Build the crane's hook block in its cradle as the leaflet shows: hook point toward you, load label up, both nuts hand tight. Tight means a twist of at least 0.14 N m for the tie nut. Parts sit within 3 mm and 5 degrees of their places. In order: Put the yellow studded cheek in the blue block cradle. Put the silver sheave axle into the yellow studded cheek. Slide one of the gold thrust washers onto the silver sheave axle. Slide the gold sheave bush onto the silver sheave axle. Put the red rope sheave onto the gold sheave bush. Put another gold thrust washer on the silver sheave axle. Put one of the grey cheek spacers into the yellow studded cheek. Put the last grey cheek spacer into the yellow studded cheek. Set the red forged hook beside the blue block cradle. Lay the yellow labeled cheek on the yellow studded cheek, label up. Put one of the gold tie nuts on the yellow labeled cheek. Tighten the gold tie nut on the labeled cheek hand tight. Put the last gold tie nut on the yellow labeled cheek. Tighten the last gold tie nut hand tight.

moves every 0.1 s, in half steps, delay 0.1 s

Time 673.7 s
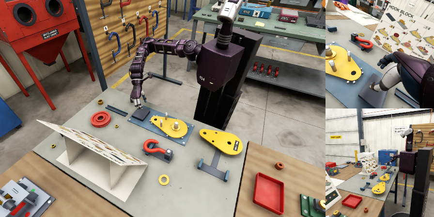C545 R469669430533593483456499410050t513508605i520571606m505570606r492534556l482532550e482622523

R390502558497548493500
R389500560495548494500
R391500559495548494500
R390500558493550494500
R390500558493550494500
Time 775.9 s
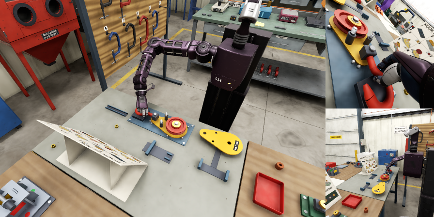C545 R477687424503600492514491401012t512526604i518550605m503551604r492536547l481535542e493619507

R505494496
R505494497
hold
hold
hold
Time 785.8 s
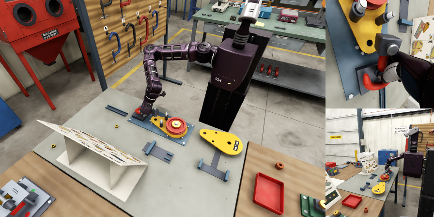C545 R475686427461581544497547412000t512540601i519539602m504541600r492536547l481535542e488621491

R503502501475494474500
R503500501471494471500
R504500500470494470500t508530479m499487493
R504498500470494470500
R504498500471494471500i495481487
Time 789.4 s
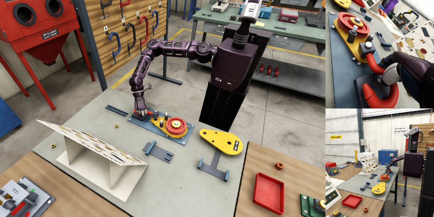C545 R476688425509599494519493402000t510532602i520544602m505545601r492537547l481535542e492620505

R503496503t502505499
Rt503505499i498493498
Rt503505498i498493497r500499500
hold
Rt504505498
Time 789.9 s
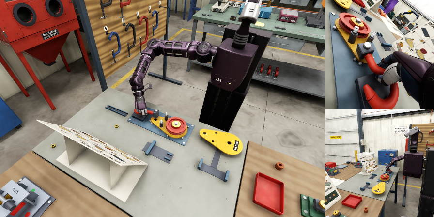C545 R476688425508599494519493402000t510533602i520544603m505545601r492536547l481535542e492620505

Rt504506498i498493497
hold
R503496497t504507498
Rt505507498
R502496495i499493496r499501500
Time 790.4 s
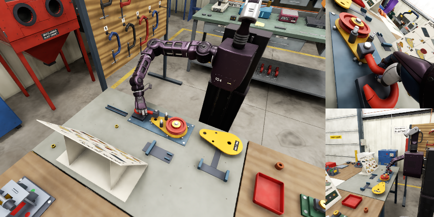C545 R476688425509599494519493402000t511532602i519544603m505545601r492536547l481535542e492620505

R500496496t505508497
Rt504509497
Ri498493497
Rt503509497r501500500
Rt503509497
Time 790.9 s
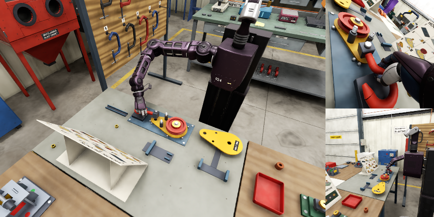C545 R476688425509599494519493402000t513533602i519544603m505545601r491537547l481535542e492620504

Rt503510496i499492496
hold
Rt502501499i500501499m500508502r499499502l500499502
Rt502493501i501510501m500514503r500497504
R503494497t502489502i501513501m501514503r499498504l501498505
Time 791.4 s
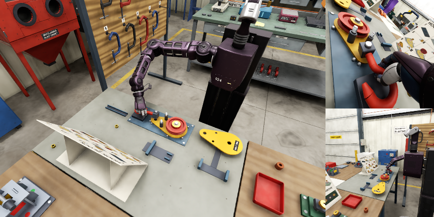C545 R476688425509599494519493402003t513532602i519547603m505549603r492536549l481535543e492620504

Rt502487502i500512501m501509502r500498504l500499502
R503498501t500489502i500509501m500505501l501498503
Rt498494501i500505501r500499502l501499502
Ri501501501m500501500r500500502l501499502
Rt498498500
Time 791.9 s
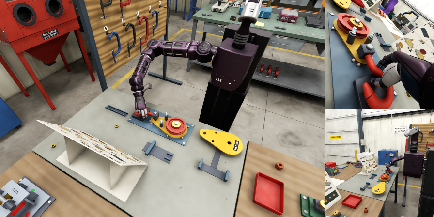C545 R476687424509599494519493402032t514518604i520563605m505562605r492533554l482532548e492620504

Rt498497500l500500501
R499502498t497497500r500500501
hold
Rt497497500l500501501
hold
Rt498497500
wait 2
R502490499500504500500t498492500i500505500m500505500
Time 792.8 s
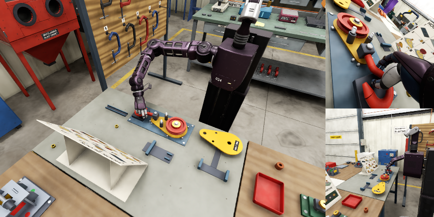C545 R476687424508599494519493402033t512516604i520562605m505562605r492533556l482533550e492620504

R504476498499510498500t499491500
R509462496499520494500t500495500m500504500
R517460494498528490500t501500500
R529470491498534490500t501502500
R541488488498534490500
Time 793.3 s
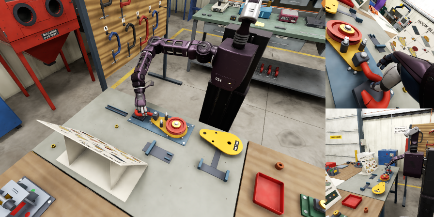C545 R479680423513599492500491400045t512510604i520567605m505567605r492533556l482533550e493617509

R542506487497534488500
R536522488495532489500
R523528492497524493500
R513526494497514495500
R505514496
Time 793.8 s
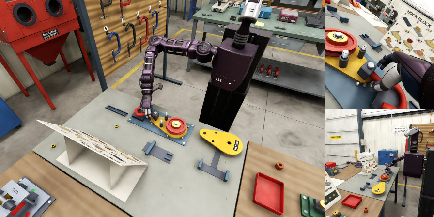C545 R486684421517597485476490404044t512511604i520567605m505567605r492533556l482533550e494617510

R500504496
R499500494500502500500
R499500494
R500500496
R500500496
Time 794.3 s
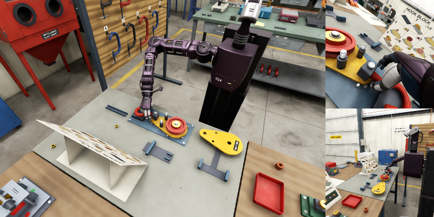C545 R486685420518597485474490404044t512511604i520567605m505567605r492533556l482533550e493618509

R500500496
R500500496
R500500496t501501500
R500500496
Rt500502501
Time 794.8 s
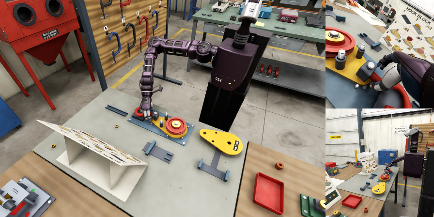C545 R485685419518597485474490404045t513509604i520567605m505567605r492533556l482533550e493618508

hold
Rt500504500
hold
hold
R501498497t499503500
R501498497t499501500
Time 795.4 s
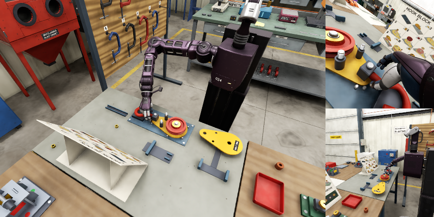C545 R485685419518597485474490404043t513512605i520567605m505567605r492533556l482533550e493618508

R500500496
R502500495
R502500495t499501500
hold
R500500496
hold
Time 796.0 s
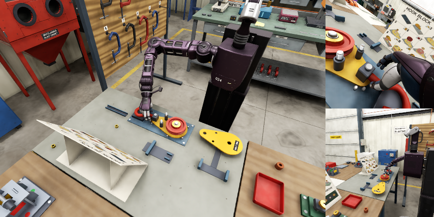C545 R485685418518597485474490404045t513510605i520567605m505567605r492533556l482533550e493619507

Rt499503499
hold
R502500499
R503498501t499504500
R503496503
R505490502
R505482502
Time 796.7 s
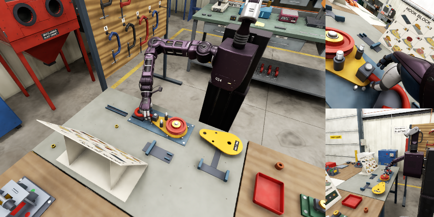C545 R485684419518597485474490404043t512512604i520567605m505567605r492533556l482533550e493618508

R506462499t500501500
R509444496t500499500
R520432491t501498500
R527430487
R525446488
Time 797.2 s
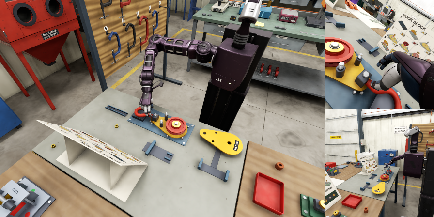C545 R487672418517597485474489404043t512512604i520567605m505567605r492533556l482533550e494615511

R520466491
R513482494
R507492497
hold
hold
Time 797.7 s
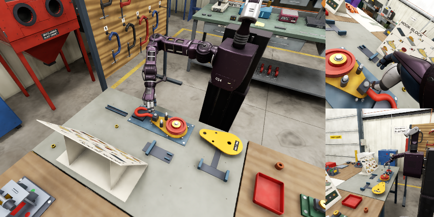C545 R491665417518597485474489404043t513511604i520567605m505567605r492533556l482533550e494614511

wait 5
Rt500499500i500502500
Rt500494501i498507501m499491496
Rt500487501i496514501m499478484
Rt500482500i495517499m500473468
Rt500485498i495513497m500481465
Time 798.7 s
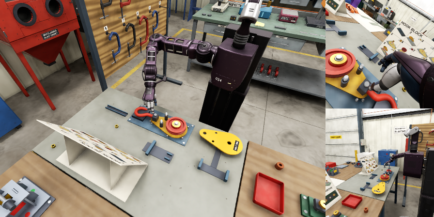C545 R491666417518597485474489404052t513498605i517582606m504544587r492533556l482533550e494614511

Rt500491498i496507498m501492476
hold
Rm500499496
hold
R516500492500498500500t500508501i500491499m500500499
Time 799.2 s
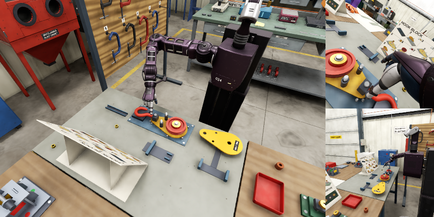C545 R491666417518597485474489404060t513490603i513589604m505536563r492533556l482533550e494614511

R541498483500496500500t500511497
R571494472500486500500t500508498i500491496
R594492461500470500500t500505495i500496496
R605494456502456499500t500511500i500489499m500500499r500500499l500500499
R605494456502448499500t500501498i500500498m500500501r500501500l501500500
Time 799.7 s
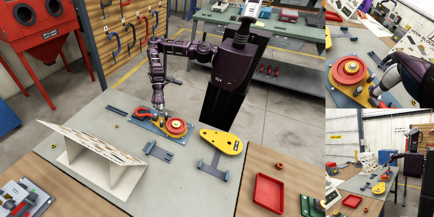C545 R509664409520597489493490401039t513504601i513574601m505536562r492533555l482533550e491618503

R603494456502444499500t498499498i500502499m500500501l500500501
R602496459500444500500t500496497l500500501
R602498459500444500500e485522406
R602498459502444499500e491520394
R602500459502444499500e498518386
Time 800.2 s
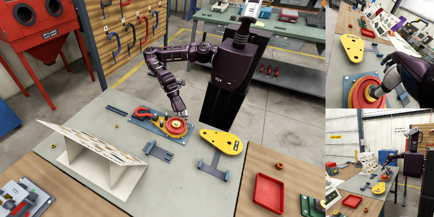C545 R537664398523597502546491412041t513502598i513576600m505536563r492534556l482533550e486624479

R602500459502444499500r500499500
R604498458500444500500
R604500458500444500500
R602504459500446500500
R602508459500446500500
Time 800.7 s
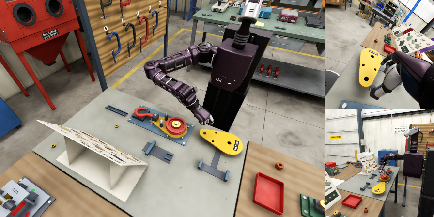C545 R561664389520597513580492441041t513502598i513576600m505536563r492533556l482533550e492629447

R601514462501446502500
R603520461501444502500
R601526462500448500500e588512395
R600534463500450500500e597510404
R590534467498460501500e591498420
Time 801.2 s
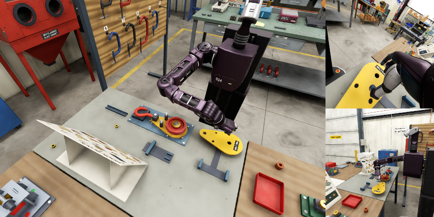C545 R586670379511597522599493485042t513502598i513576600m505536563r492533556l482533550e513633418

R580532472498472501500e579498441
R560524477498486501500e561500461
R540518486498494501500
R521510493498498501500
R510504498
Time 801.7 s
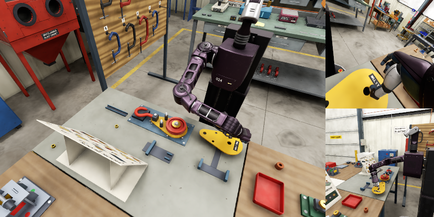C545 R600676374507597522600493499042t513502598i513576600m505536563r492533556l482533550e528634409

hold
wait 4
R501500502
R502500504
hold
hold
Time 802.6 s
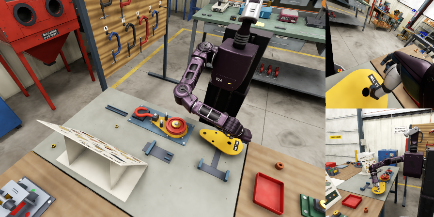C545 R600676374507597522600493499042t513502598i513576600m505536563r492533556l482533550e528634409

hold
R503520503
R504542505
R504550505
R503540501
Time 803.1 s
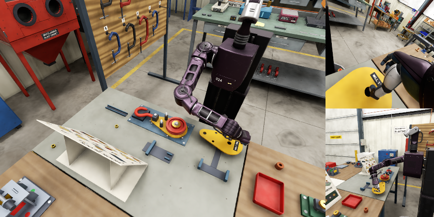C545 R601683374507597522600493499042t513502598i513576600m505536563r492533556l482533550e529638410

R501530502
R501524502
R506520504
R511520506
R514518507
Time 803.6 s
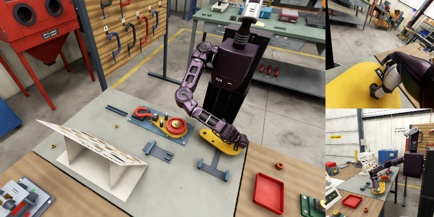C545 R602689375507597522600493499042t513502598i513576600m505536563r492533556l482533550e530642410

R512516508
R507514506
Rt501501500
R501502502
hold
hold
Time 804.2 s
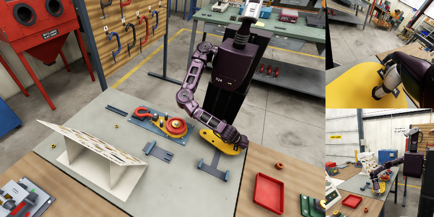C545 R603692376507597522600493499041t513502598i513576600m505536562r492533556l482533550e531643411

Ri500496494
hold
Ri500496494
Ri500496497
Rt500506500i500496501m500500499r500500499l500500499
Rt501515499i501490500m500500498r500500498l500500498
R503500501t502523497i502485498m500500497r500500497l501500498
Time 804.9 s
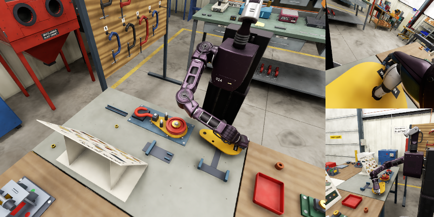C545 R603692376507597522600493499034t512505598i513568593m505537562r492533555l482533550e531643411

Rt502521497i502485496l501500498
Rt502512497i502488494m500500497r500500498l501500498
Rt501508492i501493495r500500498
Rt501505493i501495496r500500498l500500498
Rt501503495i501497497m500500498r500500498l500500498
